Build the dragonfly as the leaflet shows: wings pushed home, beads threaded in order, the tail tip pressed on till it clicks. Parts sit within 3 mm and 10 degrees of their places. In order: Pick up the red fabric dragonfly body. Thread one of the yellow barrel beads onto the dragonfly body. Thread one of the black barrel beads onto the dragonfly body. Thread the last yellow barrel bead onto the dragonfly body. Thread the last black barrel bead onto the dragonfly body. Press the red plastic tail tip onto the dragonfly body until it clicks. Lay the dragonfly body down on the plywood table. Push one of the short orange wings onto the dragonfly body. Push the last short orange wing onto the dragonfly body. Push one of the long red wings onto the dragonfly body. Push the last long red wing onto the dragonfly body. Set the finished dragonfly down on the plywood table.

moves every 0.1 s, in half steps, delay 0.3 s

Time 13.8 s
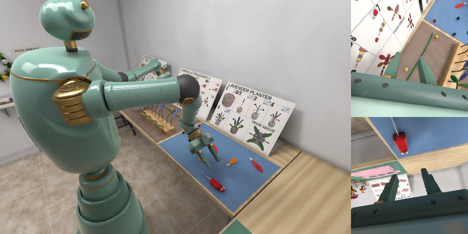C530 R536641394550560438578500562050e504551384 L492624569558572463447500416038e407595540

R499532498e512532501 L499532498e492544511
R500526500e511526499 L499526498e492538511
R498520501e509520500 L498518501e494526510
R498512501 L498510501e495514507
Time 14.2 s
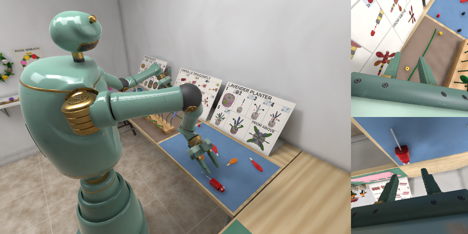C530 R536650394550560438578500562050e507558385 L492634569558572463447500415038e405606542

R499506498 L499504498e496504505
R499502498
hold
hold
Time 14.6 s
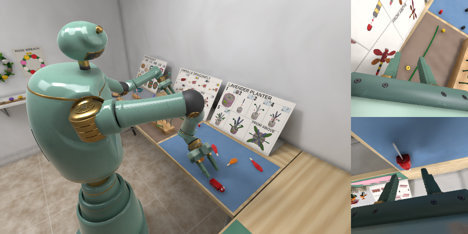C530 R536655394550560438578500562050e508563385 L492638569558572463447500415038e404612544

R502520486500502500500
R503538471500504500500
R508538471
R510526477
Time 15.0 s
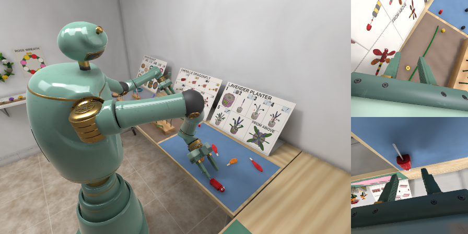C530 R536655394550560438578500562050e508563385 L492638568558572463447500416038e403612544

R507512487
R503504494
hold
hold
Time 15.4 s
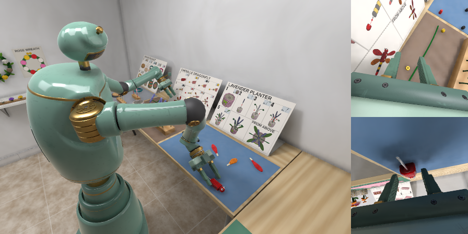C530 R537662389549560436579500561050e509569382 L492639568558572463446500416038e403612544

R498500501500500500460
R498500501500502500460
R500500500500502500470
R499500498
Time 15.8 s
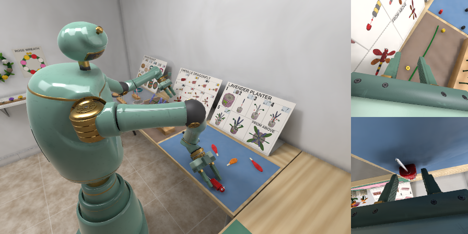C530 R538663387549560437579500561050e509570381 L492639568558572463447500416038e403612544

hold
hold
R498474501503500501500 L490504507500496500490
R496450505505502502500 L480510513501494502500
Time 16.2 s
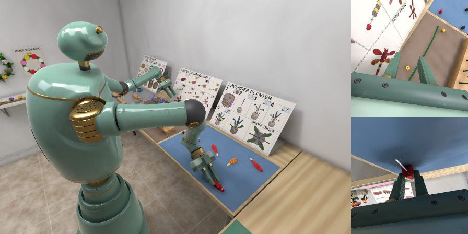C530 R538663388548560436580500560020e509570382 L492639568558572463447500416038e403612544

R485446519518508504500e502456461 L476512515501492502500
R474458536533516507500 L477514516501492502500
R465476554551522512500 L476520515503490501500
R458490567562526515500 L475526513502486504500
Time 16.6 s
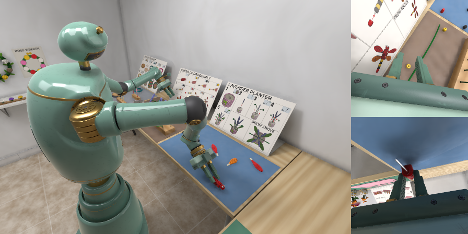C530 R538659388548561437580499560019e510565380 L490639570559572464448500415028e401612545

R455496573566528515500 L472528512502484504500
R456496575566528515500 L474526511501484502500
R457492577566528515500 L482528500502484504500
R455490578567528517500 L493530490502484504500
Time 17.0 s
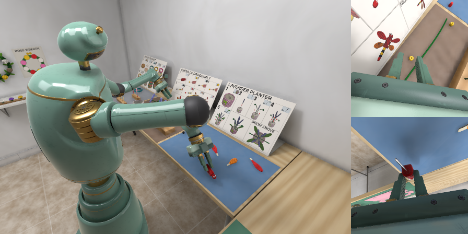C530 R530651399533584457589487544019e510561365 L484645573560574470456499410028e396614544

R457490577569528516500 L498532483502484504500
R459488578569528516500 L498530483502484504500
R457484579567528517500 L502524483501486502500
R460482575566526515500 L506518481501490502500
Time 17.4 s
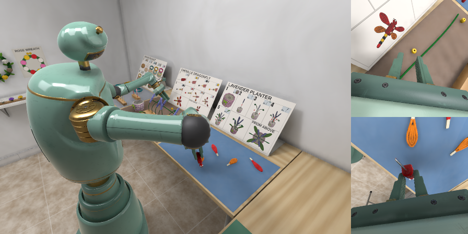C530 R521649416518598498597482516019e508568350 L481651574562576478468500405028e389618542

R467484562556522512500 L508514480501492502500
R474486545543516509500 L507512483501492502500
R484492526525510505500 L503508489
hold
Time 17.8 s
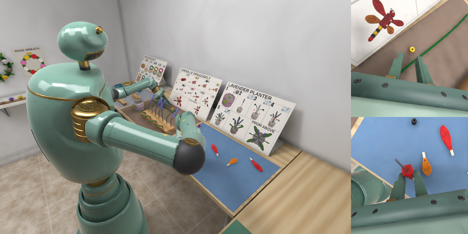C530 R512646433512590543599493488019e503580339 L481657570562577486478500402028e386622539

hold
hold
L520512499
L538524498
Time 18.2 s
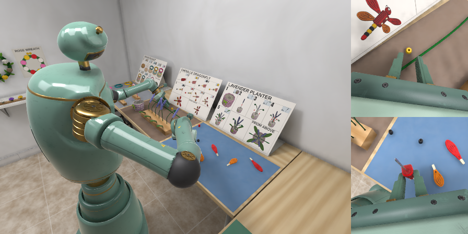C530 R509644439513580559598500479019e500586336 L482659568562578488481500402028e386623538

L537528497
L525524496
L512514498
L504504500
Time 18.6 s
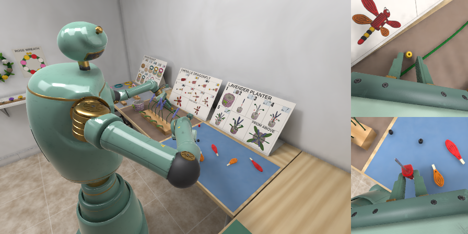C530 R509644439513580559598500479019e500586336 L487661567562578488481500402028e390624537

L500500500502500499472
L500500500
hold
hold
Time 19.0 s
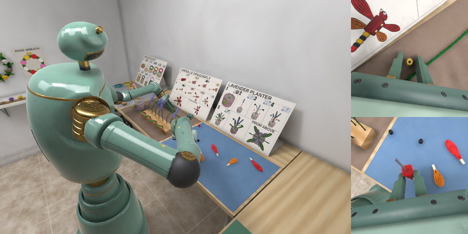C530 R509644439513580559598500479019e500586336 L490665567562578488481500402028e394625535

hold
hold
L500474500
L500446500
L499424498500504500500e500480518
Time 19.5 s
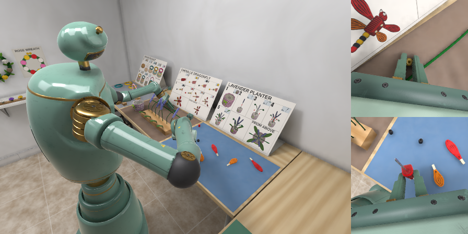C530 R509644439513580559598500479019e500586336 L490665567562578488481500402014e394625535

L501414497498506501500
L501404497498508501500
L501400493500510500500
L502400478500512500500
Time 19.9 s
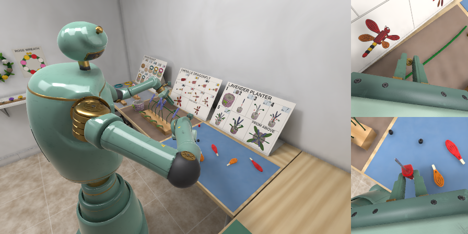C530 R509644439513580559598500479019e500586336 L490655567562578488480501402014e394622538

L506406459498516501500
L511420438497522499500
L515438420499524498500
L515452408500526500500e528492501
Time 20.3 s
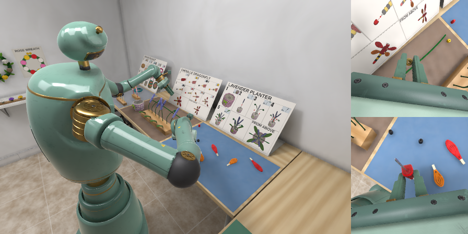C530 R509644439513580559598500479019e500586336 L491631563560578483472501404014e395614545

L516462401498528501500e534496496
L517468399498526501500e536494495
L517468399497526499500e537494494
L516472397497528499500e542494489
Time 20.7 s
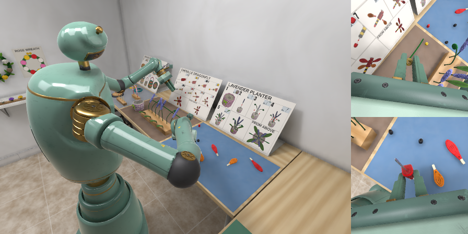C530 R509644439513580559598500479019e500586336 L494618546556578473455501411014e399609547

L518476396500528500500e547496487
L518480396500528500500e552498482
L516486397500528500500e552500478
L516490397499530498500e553500472
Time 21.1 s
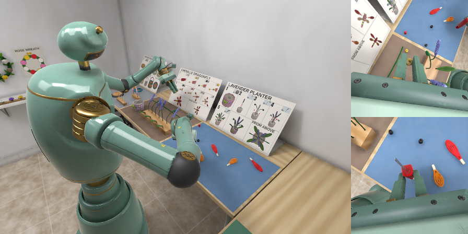C530 R509644439513580559598500479019e500586336 L497612526551578463440500420014e407608546

L514496398497530499500e552502466
L514502398498530501500e554504461
L516506397500530500500e556506455
L514512398499530498500e554508452
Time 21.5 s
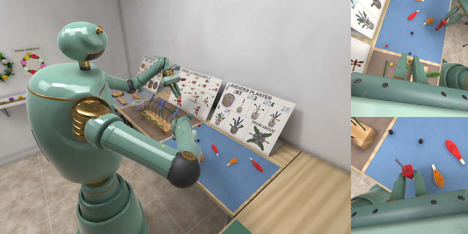C530 R509644439513580559598500479019e500586336 L501609500540578452422501437014e419607541

L514514400499530498500e549508447
L514516400500530500500e550506440
L514516400500530500500e548504437
L513516403499528498500e544504437
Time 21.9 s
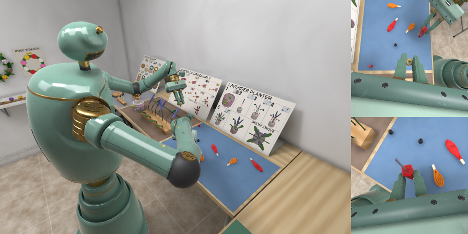C530 R509644439513580559598500479019e500586336 L504611477527578443410500457014e431608531

L513516408499524498500e539502437
L511512418499518498500e533500442
L509508430499510498500e523500450
L507506444500504500500e516502458
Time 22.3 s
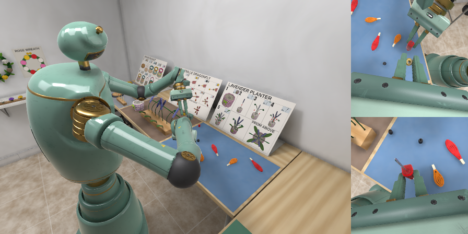C530 R509644439513580559598500479019e500586336 L508615455514578439402500479014e442609517

L506506456502502499500
L502504474
hold
hold
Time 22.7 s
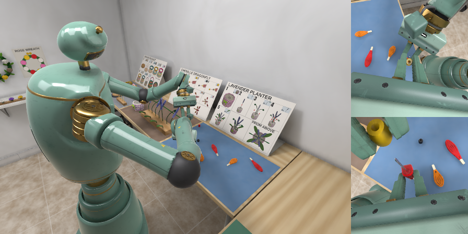C530 R509644439513580559598500479019e500586336 L510617440509578438401500487014e448609505

hold
L499502498
L498506496
L498508496
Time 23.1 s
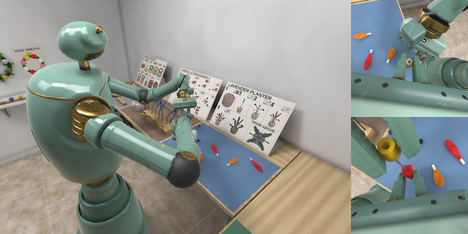C530 R509644439513580559598500479019e500586336 L510618438509578438401501487014e448609503

L497506499
L498508501
L498512501
L500520500
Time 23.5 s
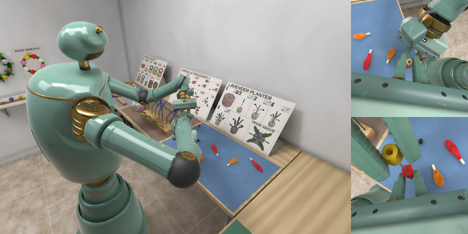C530 R509644439513580559598500479019e500586336 L510619438509578438401501487014e448610503

L500530500
L499538498
L497542499
L498538501
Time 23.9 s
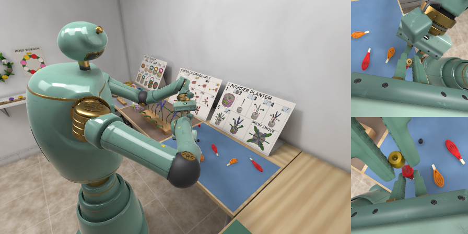C530 R509644439513580559598500479019e500586336 L510622438509578438401501487014e447612502

L500528500
L500516500
L498506501502500499514
hold
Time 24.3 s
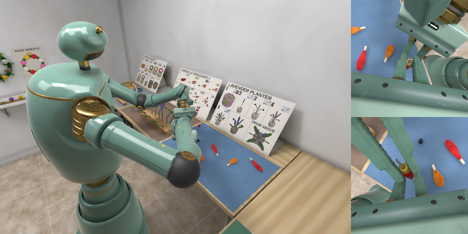C530 R509644439513580559598500479019e500586336 L510632438509578438401501487014e444616501

hold
hold
hold
hold
